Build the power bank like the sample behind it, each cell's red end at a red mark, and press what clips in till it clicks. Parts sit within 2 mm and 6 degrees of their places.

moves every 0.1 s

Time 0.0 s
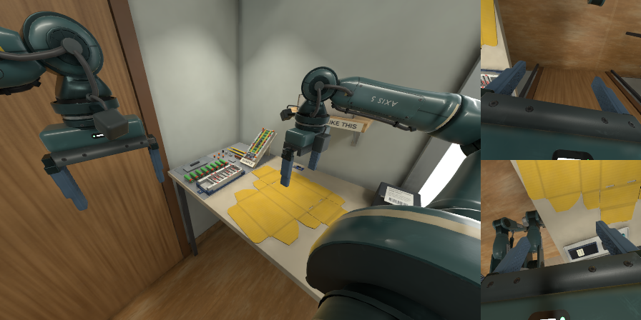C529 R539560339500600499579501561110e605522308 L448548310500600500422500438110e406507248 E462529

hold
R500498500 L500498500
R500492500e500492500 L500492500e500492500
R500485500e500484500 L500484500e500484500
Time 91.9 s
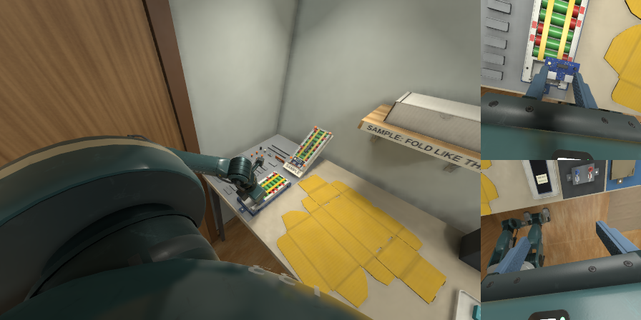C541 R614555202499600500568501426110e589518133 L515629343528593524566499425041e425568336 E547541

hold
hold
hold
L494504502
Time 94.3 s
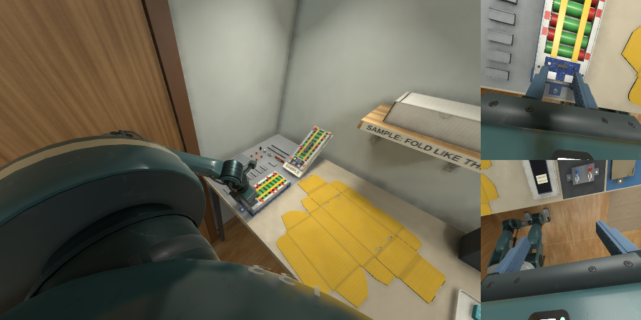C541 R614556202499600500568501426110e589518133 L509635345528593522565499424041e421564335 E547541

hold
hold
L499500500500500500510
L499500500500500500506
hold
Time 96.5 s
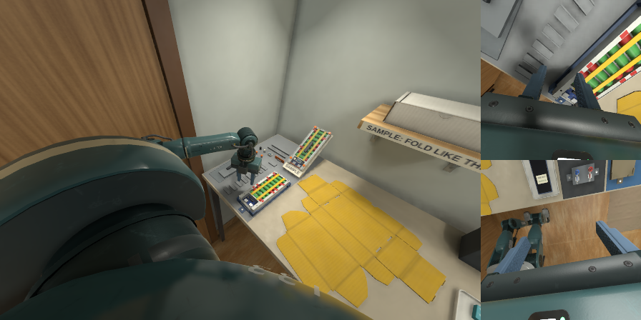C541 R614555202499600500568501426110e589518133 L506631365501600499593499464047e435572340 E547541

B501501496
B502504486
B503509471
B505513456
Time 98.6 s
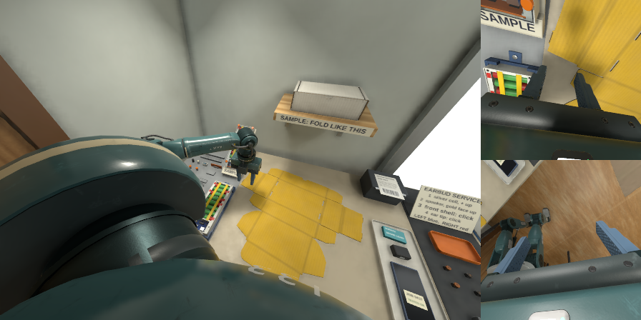C541 R614555202499600500568501427110e589518133 L506631365501600499593499464047e435572340 E547541

R500492500e500492500 L500492500e500492500
R500484500e500483500 L500484500e500483500
R500480500e500479500 L500480500e500479500
R500483500e500482500 L500483500e500482500
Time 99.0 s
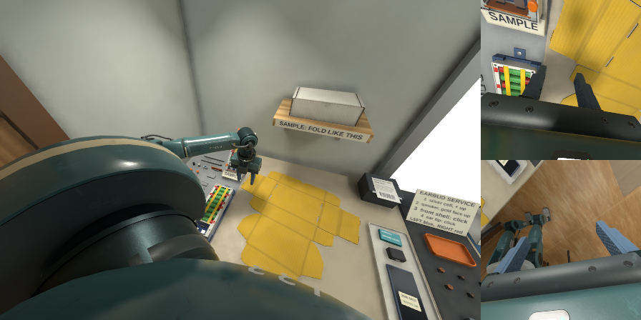C541 R614555202499600500568501426110e589519133 L506631365501600499593499464047e435573340 E547541

R500490500e500489500 L500489500e500489500
R500496500 L500496500
hold
hold
hold
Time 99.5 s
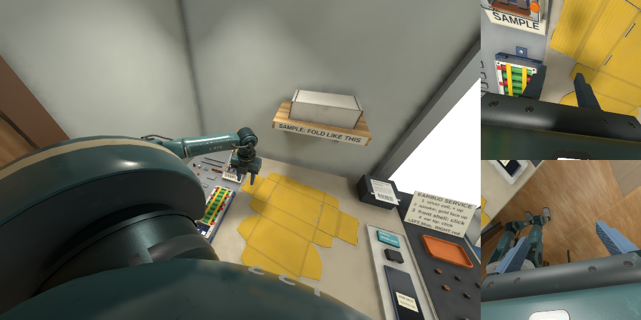C541 R614555202499600500568501427110e589518133 L506631365501600499593499464047e435572340 E547541

L490502508500500500488
L479504516
L468506523
L463508527
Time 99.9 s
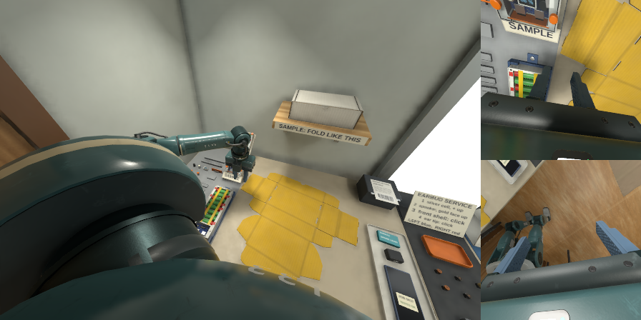C541 R614555202499600500568501426110e589518133 L498633371501600499593499464035e431568339 E547541

L460508530
L460508530
L459508530
L459508529
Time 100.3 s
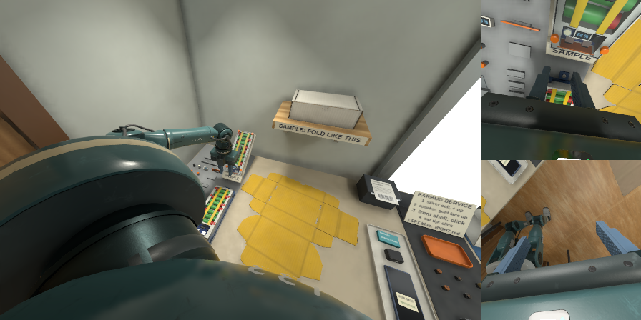C541 R614555202499600500568501426110e589518133 L481636383501600499593499464035e425562338 E547541

L459508530501500501500
L460509530
L460512530
L462515528
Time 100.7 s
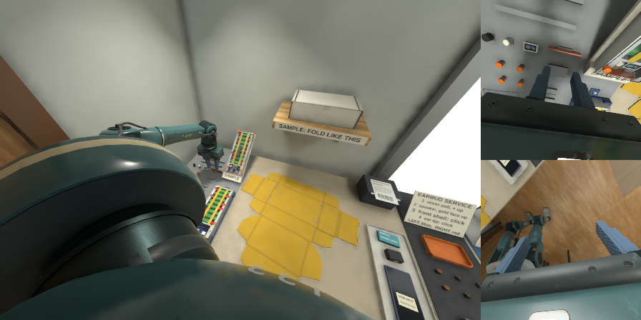C541 R614555202499600500568501426110e589518133 L464640396500600499593500464035e424561338 E547541

L468515524
L476513518
L487508510
hold
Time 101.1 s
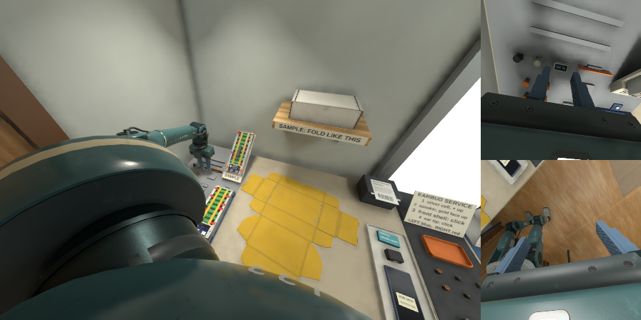C541 R614555202499600500568501427110e589518133 L454646403500600499593499464035e427565338 E547541

hold
L500500500
hold
Le501507497
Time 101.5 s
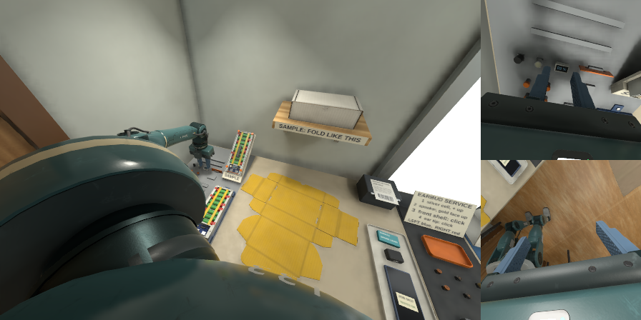C541 R614555202499600500568501427110e589518133 L454646404500600499593500464035e427565338 E547541

Le502514495
L501500500e503517493
Le505518494
Le506518493
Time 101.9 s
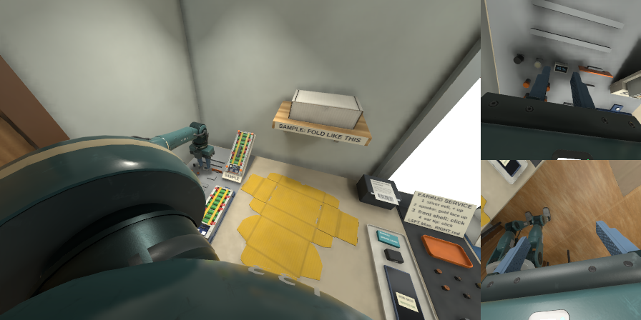C541 R614555202499600500568501427110e589518133 L454646404500600500593500464035e428572336 E547541

Le507519493
Le509519493
L500500500e510519493
Le512518494
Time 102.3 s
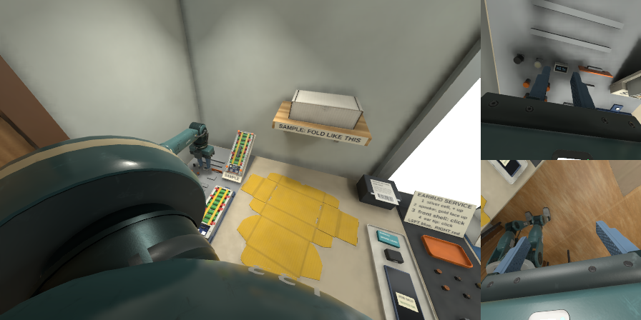C541 R614555202499600500568501427110e589518133 L454646404500600499593499464035e432580333 E547541

L500500501e514517494
Le516516494
L499500500
hold
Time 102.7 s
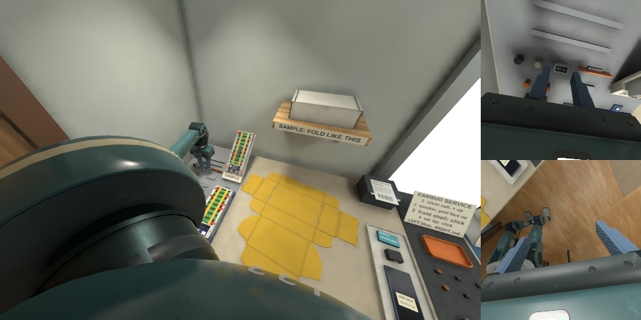C541 R614555202499600500568501426110e589518133 L454646404500600499593499464035e437586331 E547541

hold
hold
L502506500501499500500
L502511500
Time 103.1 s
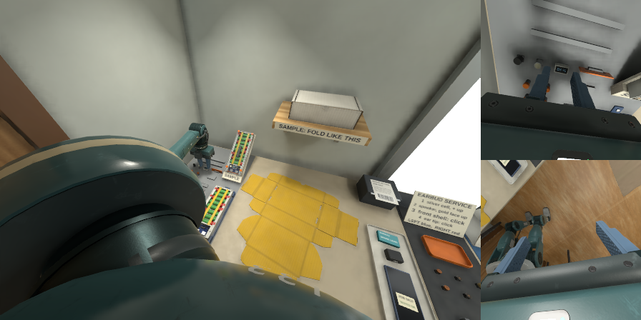C541 R614555202499600500568501427110e589518133 L454648404500600500594500465035e437586331 E547541

L501513500
L501510500
hold
hold
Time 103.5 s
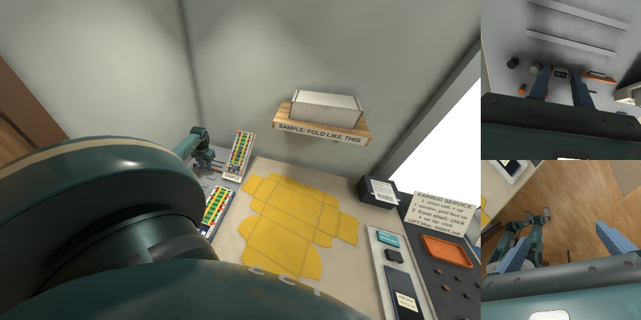C541 R614555202499600500568501427110e589518133 L454651403500600500594500465035e438587331 E547541

hold
L499500500500500500481
hold
hold
hold
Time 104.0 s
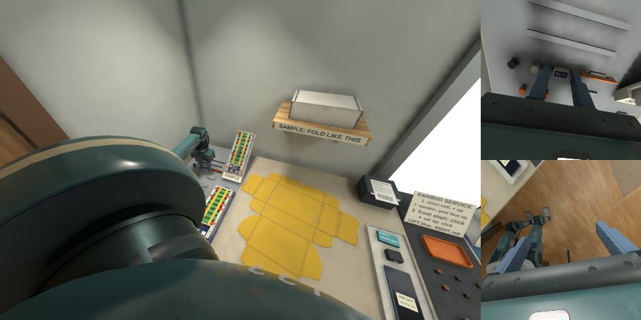C541 R614555202499600500568501427110e589518133 L454651404500600500594500465031e438587331 E547541

hold
hold
hold
hold
L501494497
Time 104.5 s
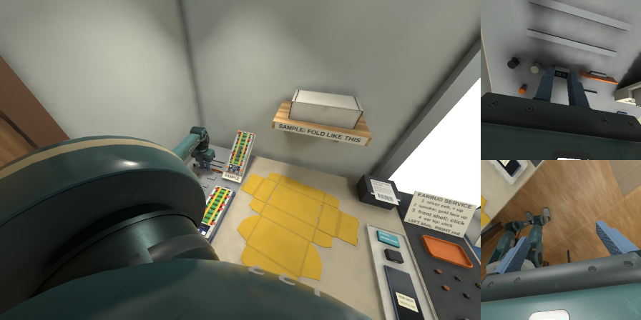C541 R614555202499600500568501426110e589518133 L454651403500600500594500465023e438587331 E547541

L502482491500500500490e490503492
L504476478e481507483
L506478461
L508486448e464506466
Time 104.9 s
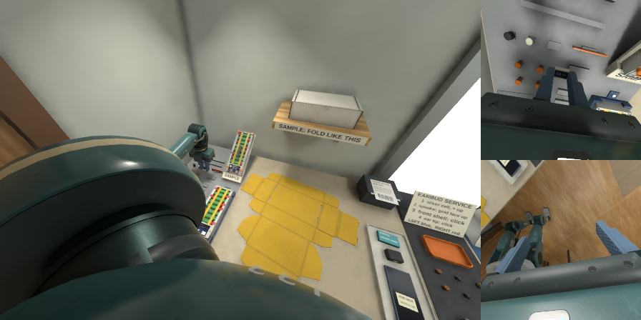C541 R614555202499600500568501427110e589518133 L456642392500600501594500465023e431590324 E547541

L508494443
L509500441
L509502441499500500500e473502465
L509502440e474499465
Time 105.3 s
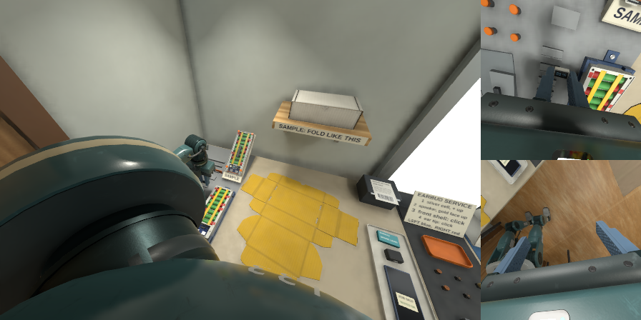C541 R614555202499600500568501427110e589518133 L459641368499600501594501465023e418592308 E547541

L509502441e481502464
L509502441e486503462
L508501442e482494468
L508501442499501500500e482491469
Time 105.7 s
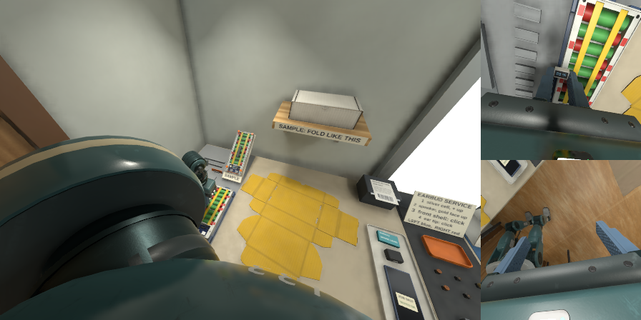C541 R614555202499600500568501426110e589518133 L463641344499600501594501465023e410591293 E547541

L508502441e486494467
L508502448
L506504457
L504504472
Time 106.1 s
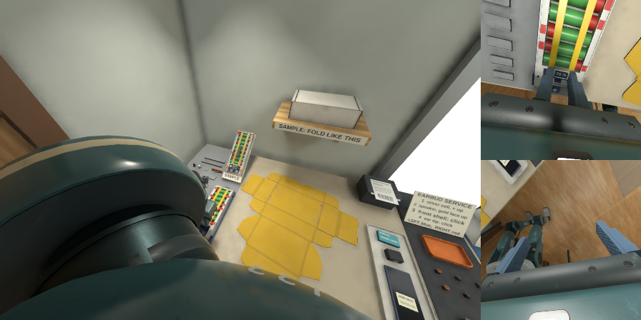C541 R614555202499600500568501427110e589518133 L465642323499600500593501465023e405589281 E547541

L502503487
hold
hold
hold
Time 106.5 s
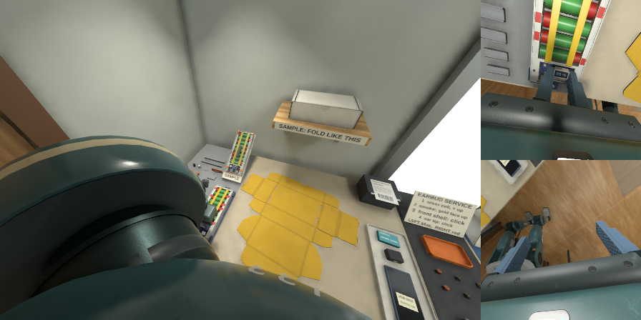C541 R614555202499600500568501426110e589518133 L466642322499600500593501464023e405589278 E547541

L496504502494499500500
L492507503489498499500
L494508503489499499500
L498508501491500500500
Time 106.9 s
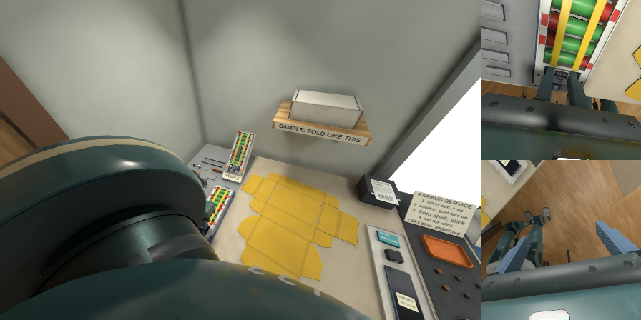C541 R614555202499600500568501426110e589518133 L464645322500599487594495466023e406590281 E547541

L501505498495500501500
L502502496
L502502496505500500500
L502503496509500499500
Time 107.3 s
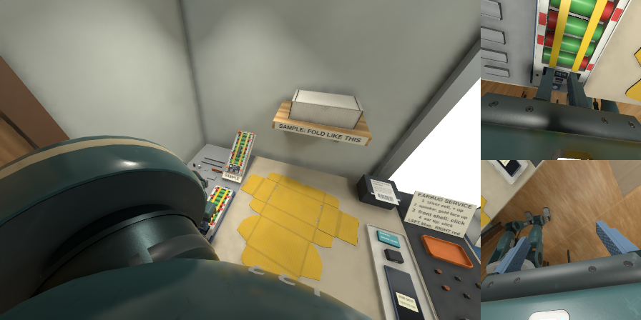C541 R614555202499600500568501426110e589518133 L464646322499599489594497466023e407590282 E547541

L501503497510500499500
L501502498508500499500
L500503500504500499500
L500504500
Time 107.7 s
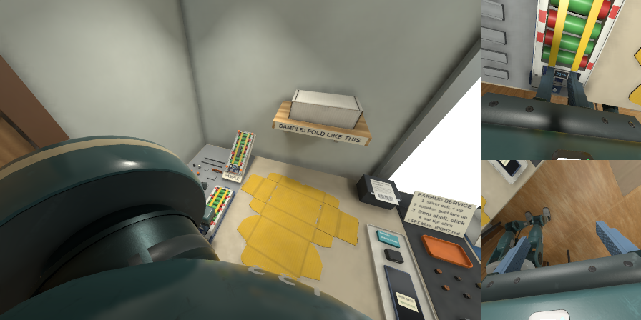C541 R614555202499600500568501427110e589518133 L464646322500600499594499466023e405589277 E547541

L500504501500500500500
hold
hold
L500509500
L500513500
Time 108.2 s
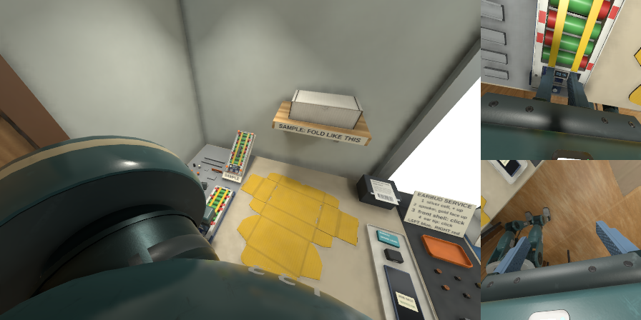C541 R614555202499600501568501426110e589518133 L464647322500600499594500466023e405589277 E547541

L500515499
L500516499
hold
L500514499
L500508500
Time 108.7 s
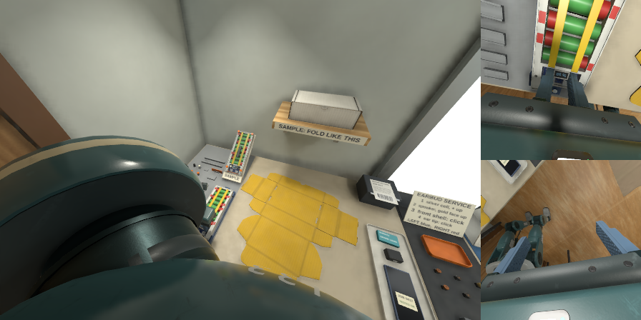C541 R614556202499600501568501427110e589518134 L464647322500600500594500466023e405589278 E547541

L500502500
L500500500
hold
hold
L500500500500500499510
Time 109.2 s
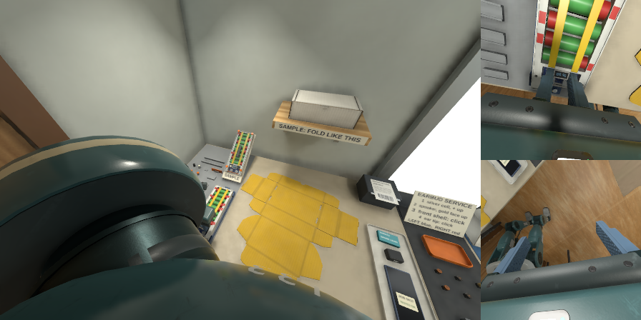C541 R614555202499600500568501427110e589518133 L464647322500600499594500466023e405589277 E547541

L500500500499500499506
hold
hold
L500499500
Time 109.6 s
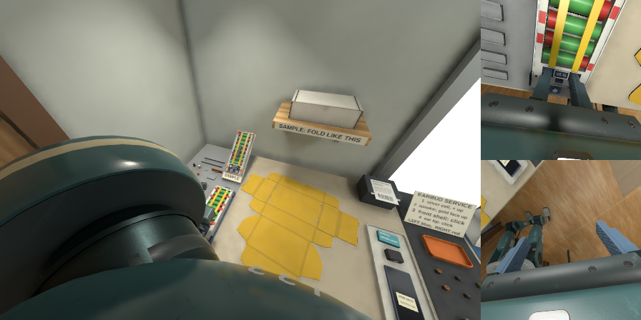C541 R614555202499600500568501426110e589518133 L464647322501600498594499466029e405588277 E547541

L500493500
L499487502500500500493
L497487511
L495491523
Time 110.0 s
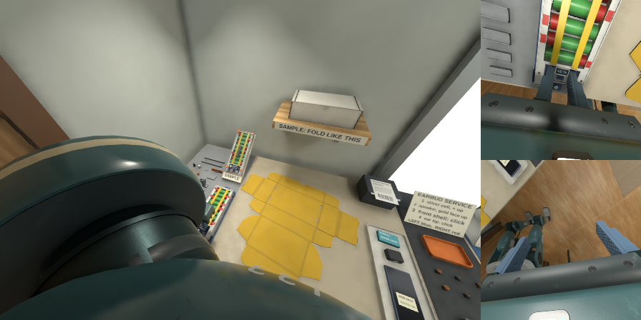C541 R614555202499600500568501426110e589518133 L464643324501600498594499466022e404588279 E547541

L493496533
L491499539
L491500541501500500500e506502523
L491500541e507501523
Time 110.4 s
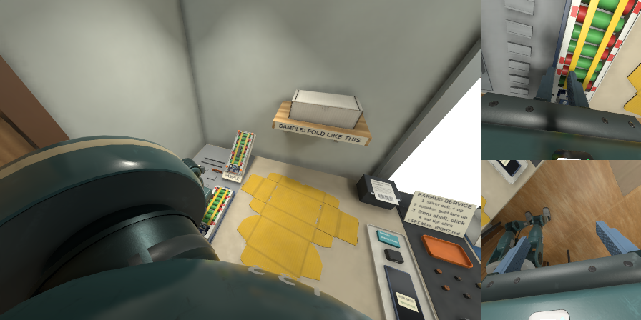C541 R614555202499600500568501426110e589518133 L460642339501600498594499466022e406588288 E547541

L491500540e506499525
L491500541e506497526
L491500541e507497526
L491499540e508496526
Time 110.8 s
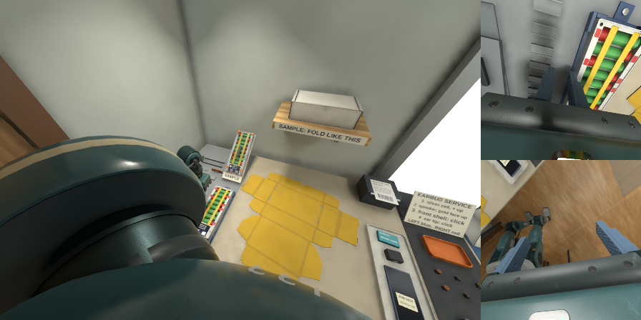C541 R614555202499600500568501426110e589518133 L456642356501600498594498466022e409587299 E547541

L490500540
L490500541
L491500540501501501500
L491499541
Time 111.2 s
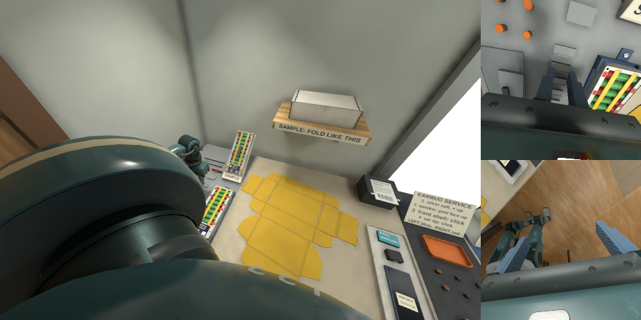C541 R614555202499600500568501427110e589518133 L452642373501600498594499465022e412585311 E547541

L491500540
L490500541
L490500541e519494526
L490499541e522495526
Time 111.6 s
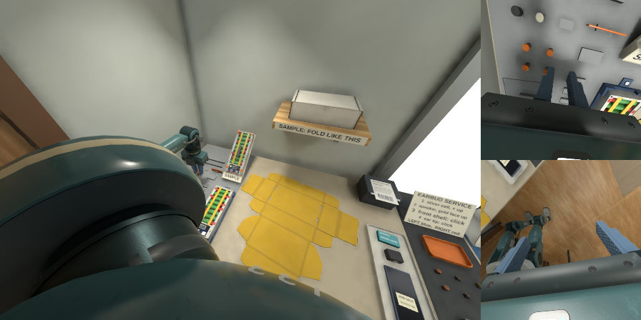C541 R614555202499600500568501427110e589518133 L448642390500600499594499465022e419581322 E547541

L490500541e526494526
L490502539501500500500
L493508530
L495513520
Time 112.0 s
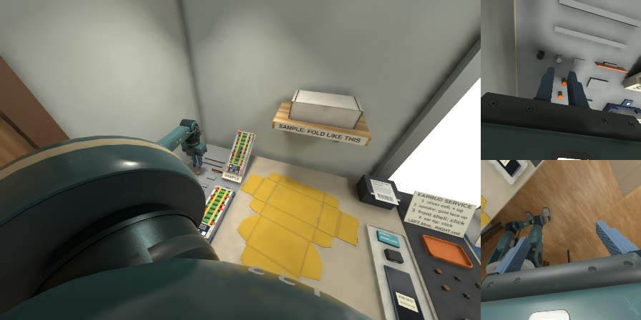C541 R614555202499600500568501426110e589518133 L445643406501600499593499465022e430578333 E547541

L498511509
L499505503
hold
hold
hold
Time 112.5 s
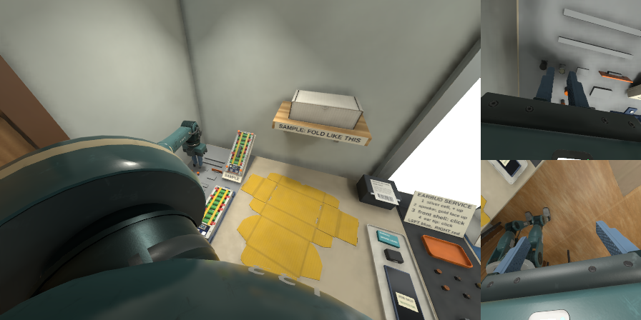C541 R614555202499600500568501427110e589518133 L444646408501600499593499464022e434578335 E547541

hold
L502504500
L503508500
L502509500
L500506500
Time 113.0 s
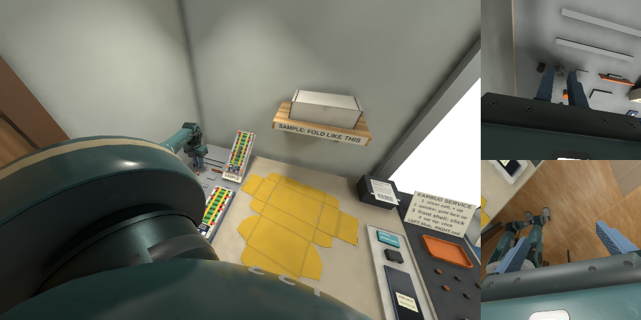C541 R614555202499600500568501427110e589518133 L445649408501600499593499464022e435579335 E547541

L500503500501500500500
hold
hold
L500500500500500500487
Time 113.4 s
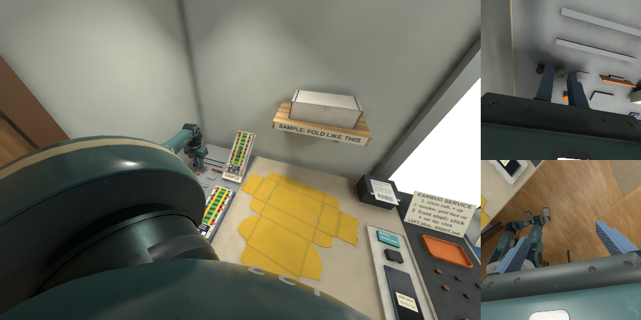C541 R614555202499600500568501427110e589518133 L445649408501600500593499464022e435579335 E547541

hold
hold
hold
L500498499
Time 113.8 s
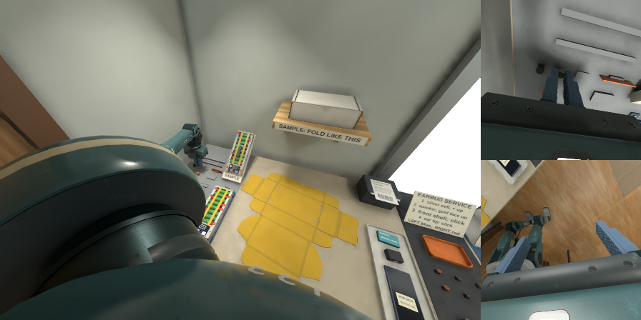C541 R614555202499600500568501427110e589518133 L445649408501600500593499464011e435579335 E547541

L501489495500500500497
L502479488
L505476474
L508479460e463501472
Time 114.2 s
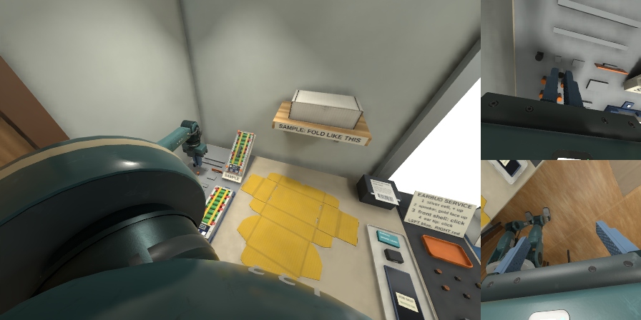C541 R614555202499600500568501426110e589518133 L446642403500600501593500464010e426578330 E547541

L510489451e466506467
L509497449e472508466
L509501448e477510466
L509501448e482510466
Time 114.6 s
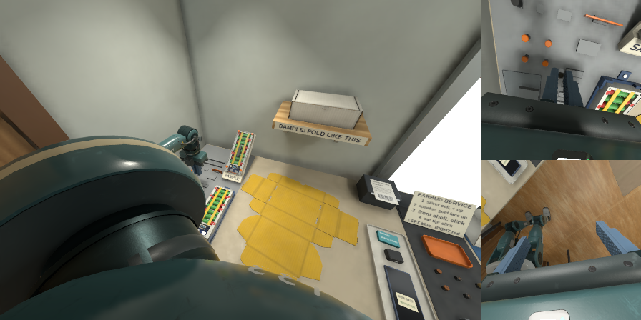C541 R614555202499600500568501426110e589518133 L450639382500600501593500465010e413581316 E547541

L509502448e485510466
L510501448e487509466
L509501449499500500500e489508466
L509501449
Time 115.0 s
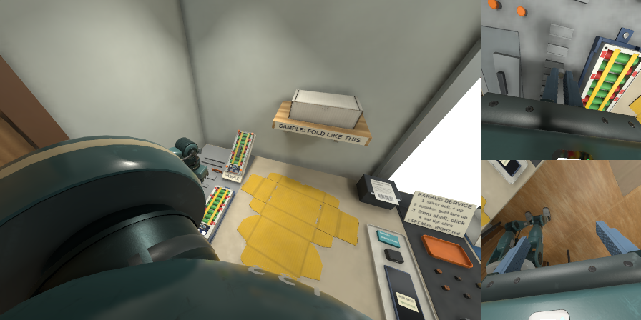C541 R614555202499600500568501427110e589518133 L453639360500600500594500465010e407585301 E547541

L509501449
L509501449499499500500
L509501448
L509502450
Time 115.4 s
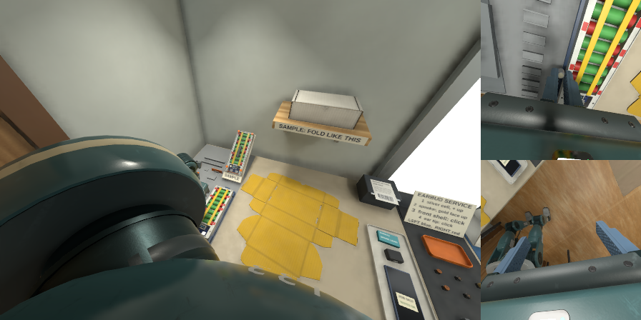C541 R614555202499600500568501426110e589518133 L457639338500600500594500466010e404586286 E547541

L508503458
L506504467
L503504482
L501502494
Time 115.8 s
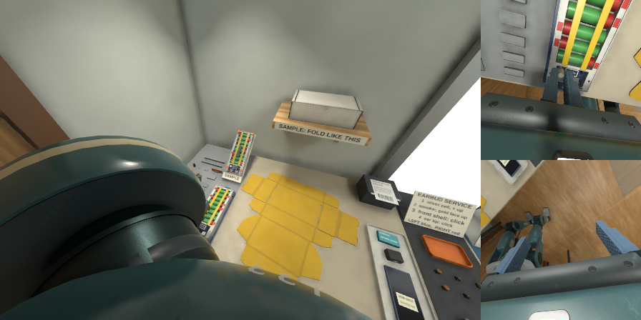C541 R614555202499600500568501427110e589518133 L460640325500600500594500466010e402585277 E547541

hold
hold
L499504500
L499507500
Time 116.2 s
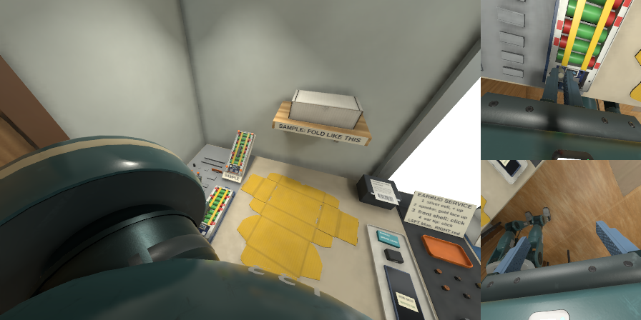C541 R614555202499600500568501427110e589518133 L460642324500600500594500466010e402585277 E547541

L499508500499500500500
L499506500
L500505500
L500504500
